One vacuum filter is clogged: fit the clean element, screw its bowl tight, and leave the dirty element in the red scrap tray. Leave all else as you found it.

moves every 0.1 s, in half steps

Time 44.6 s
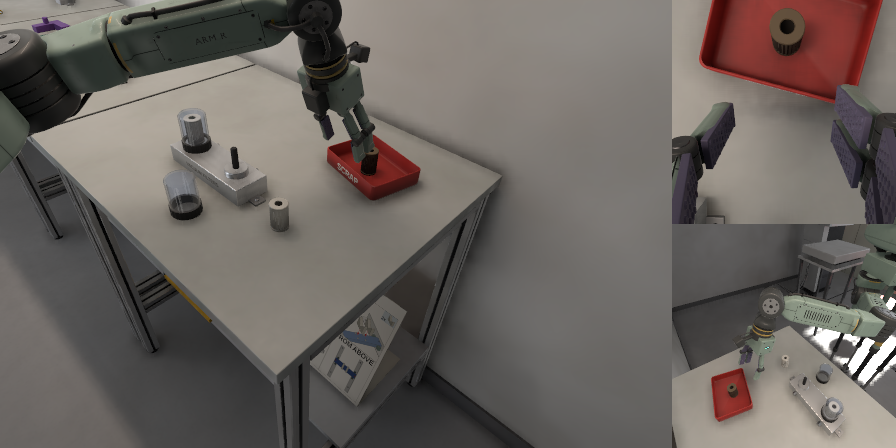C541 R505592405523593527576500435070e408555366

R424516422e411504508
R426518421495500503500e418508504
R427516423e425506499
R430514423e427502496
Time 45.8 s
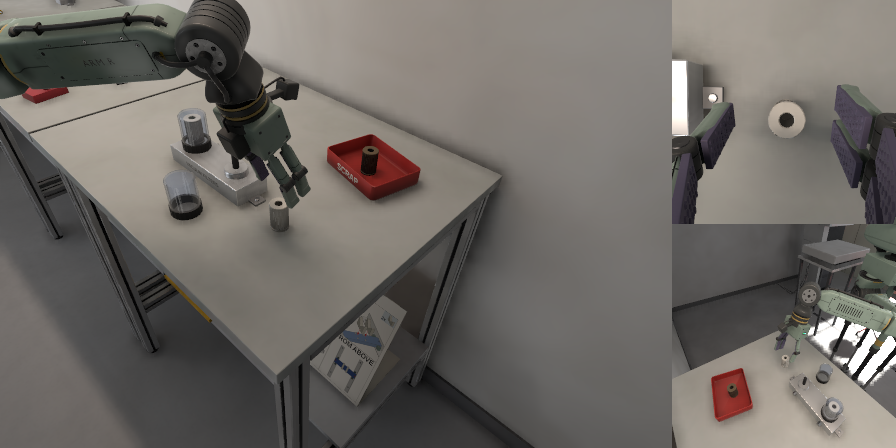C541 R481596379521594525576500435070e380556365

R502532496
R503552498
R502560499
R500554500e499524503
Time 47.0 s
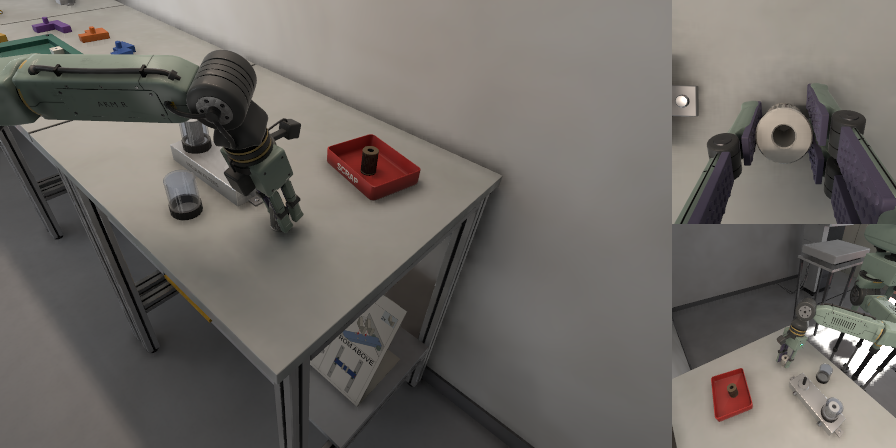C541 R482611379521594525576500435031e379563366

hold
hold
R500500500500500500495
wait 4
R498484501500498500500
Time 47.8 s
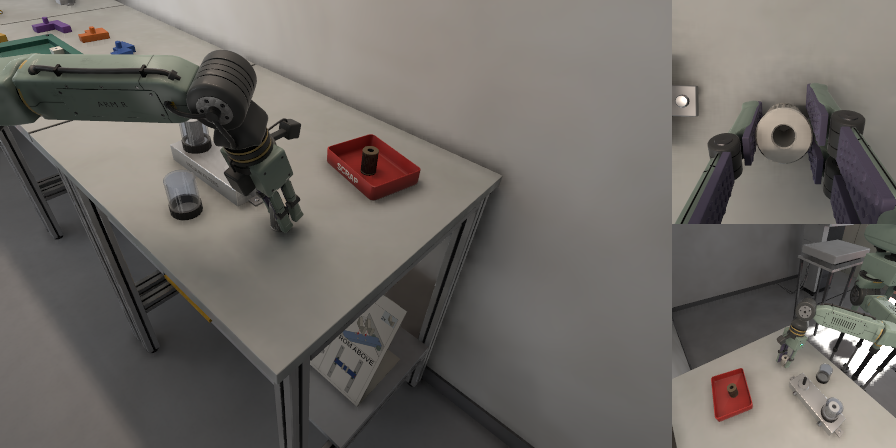C541 R482611379521594525576500435031e379563366

R497466502500496500500
R490436511498492501500
R480414521498488501500
R466406540500484500500e485452488
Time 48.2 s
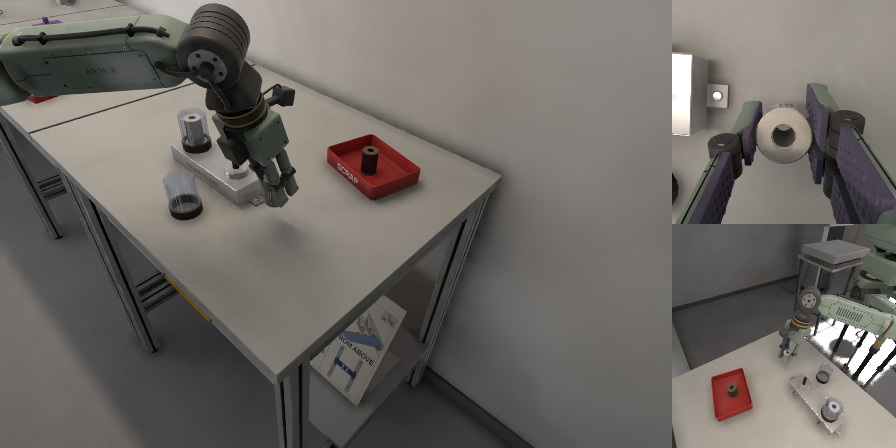C541 R479596382520595526580500441031e379558365

R452412555501484502500e472454484
R440428570501484502500e465468484
R434448576500484500500e463482485
R434470576500484500500e464490487
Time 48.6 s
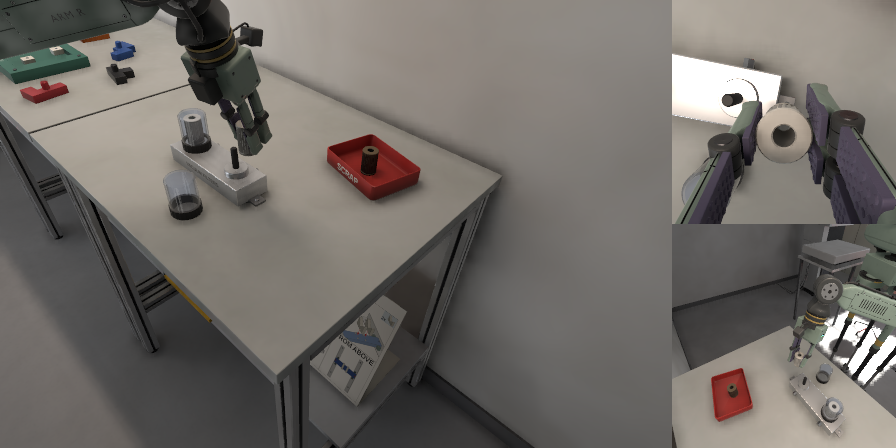C541 R466583396516595528587500450031e372551362

R442490566500486500500e469500491
R462510545
R481520523503496501500
R495516508
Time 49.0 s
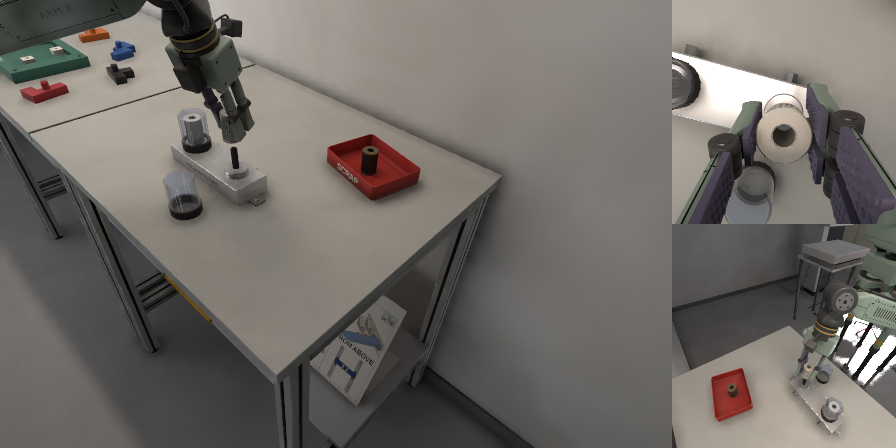C541 R460584404515595529589500455031e367552361

R500506500
hold
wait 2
R500504500
R500510500
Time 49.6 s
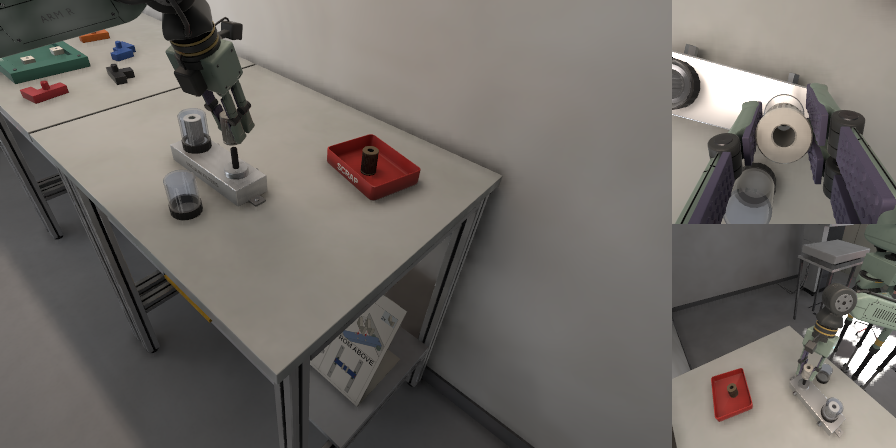C541 R459586404515594530589500455031e367552361

R500514500
R500512500
R500512500
R500512500
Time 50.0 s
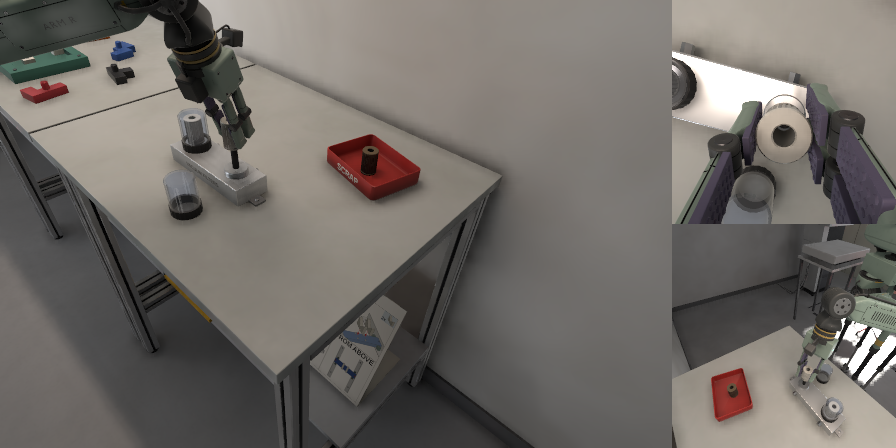C541 R459588404515594530589500455031e367554361

R502512499
R502508499
R500504500
hold
hold
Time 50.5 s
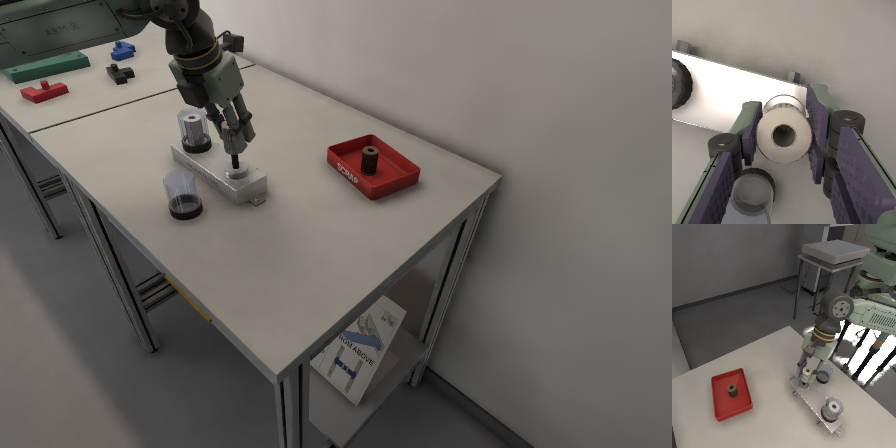C541 R460590404515594530589500455031e367555361

R500500500
R500506500
R500514500
R500526500
R500534500e496512500
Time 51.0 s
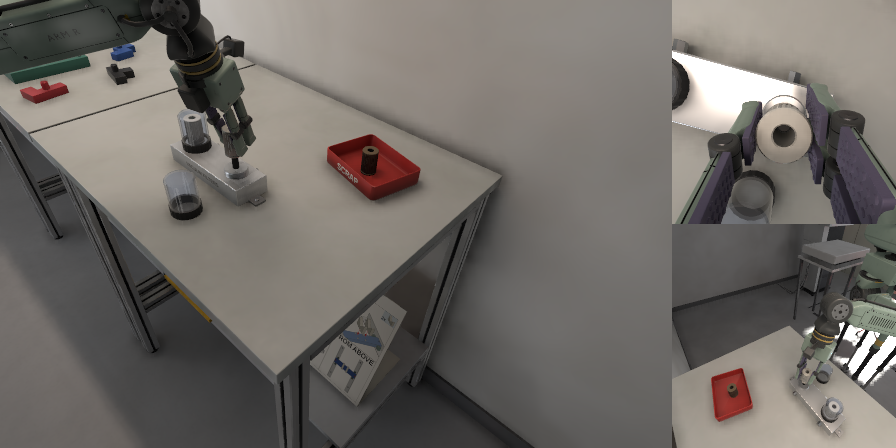C541 R460592404515594530589500455031e366557362

R500536500e496512500
R500530500e496512500
R500522500500498500513
hold
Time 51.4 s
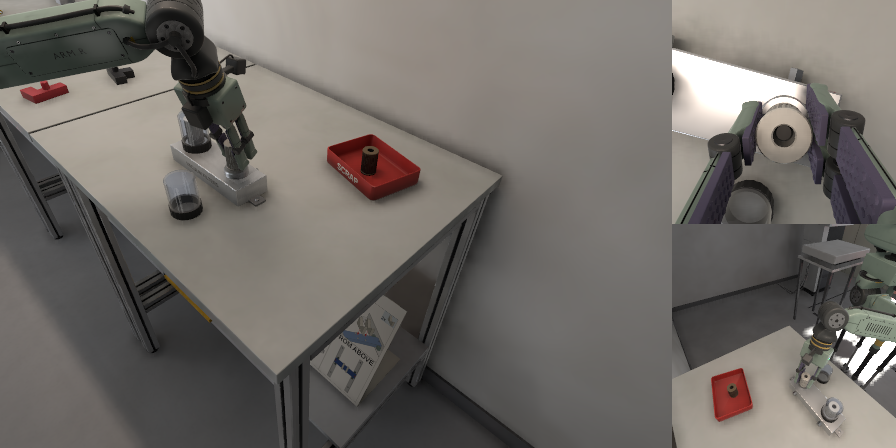C541 R460599404514594530590500455032e365559362

hold
hold
hold
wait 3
R500486500500500500506
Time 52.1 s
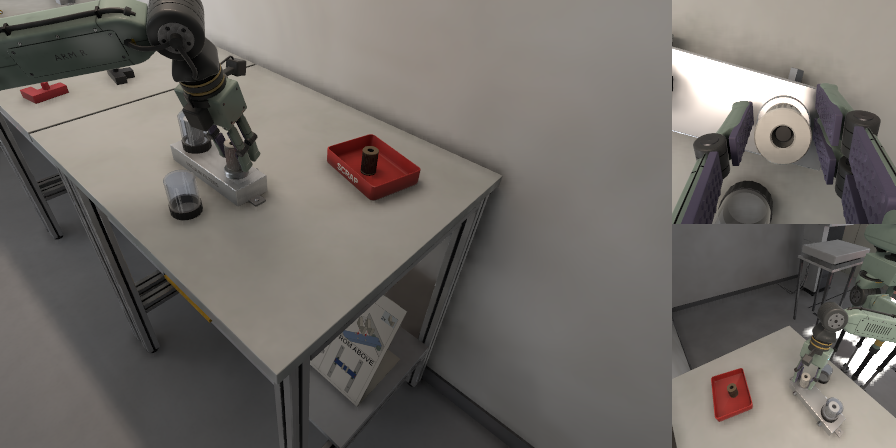C541 R460599404514594530590500456044e366559362

R500470500
R500448500
R497438499497500499528
R494446494494494499500e507470496
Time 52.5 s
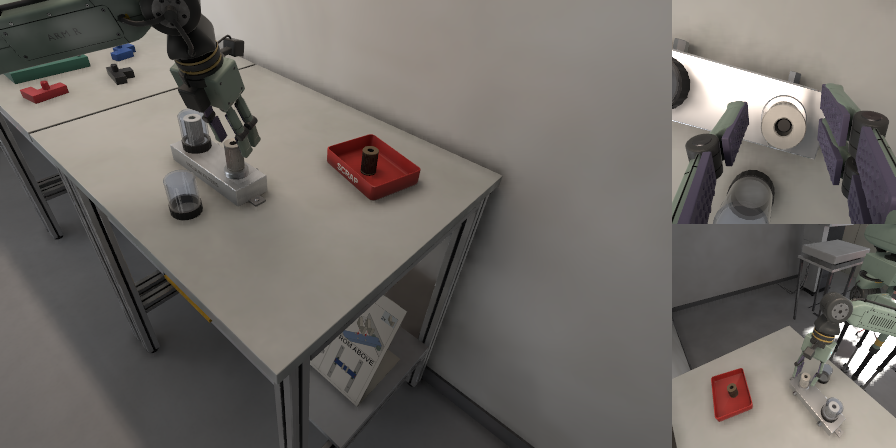C541 R460591404514594530590500456051e367555361

R488464488491486501500e501474494
R478488479487478501500e494486494
R467504469482472502500e484496493
R459514464479470501500e479502492
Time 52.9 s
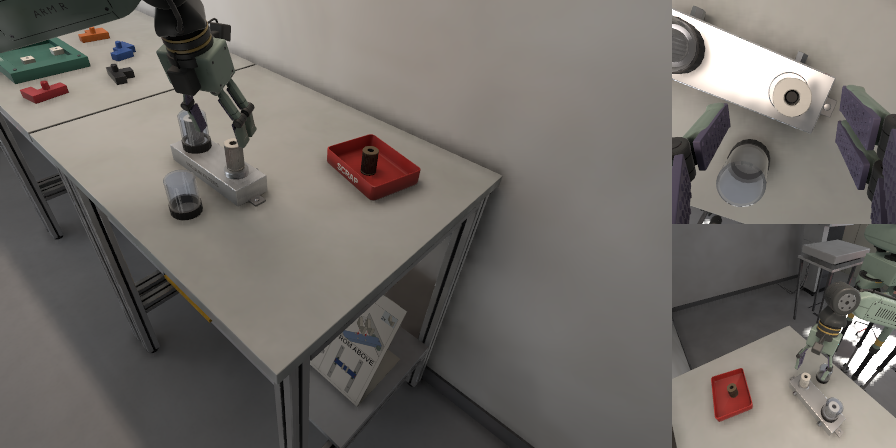C541 R455586399511597522595497469076e366552360

R462518465479468501500
R462520465480468503500
R462520465482468504500
R461520463481468507500e477484486
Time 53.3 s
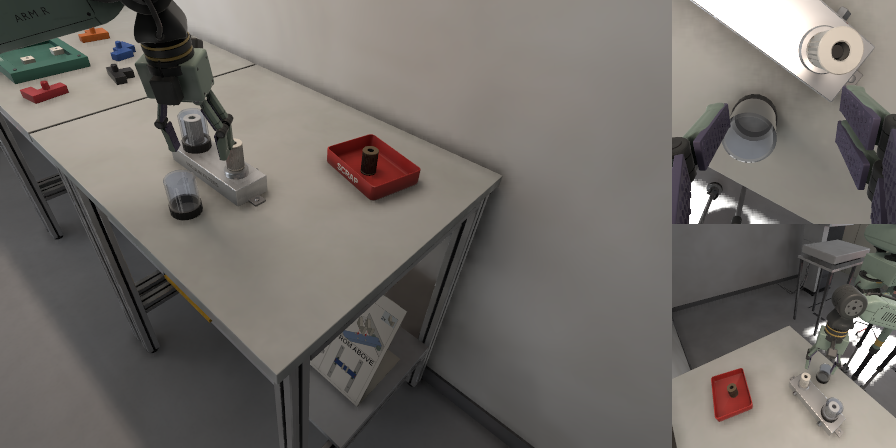C541 R448589393506599512599495489076e361553358

R463518466481468507500e476466480
R465516470485472507500e480472482
R475510478489472505500e485492491
R487506487492446502500e493486493
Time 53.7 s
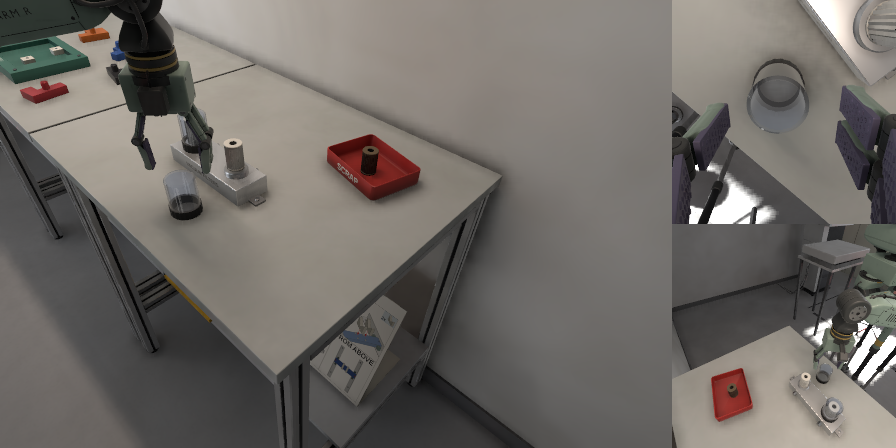C541 R441593386501600502599499511076e356549355

R495502496496412500500e496474490
R499500498500394500500
R500500500500390500500
R500500500500392500500
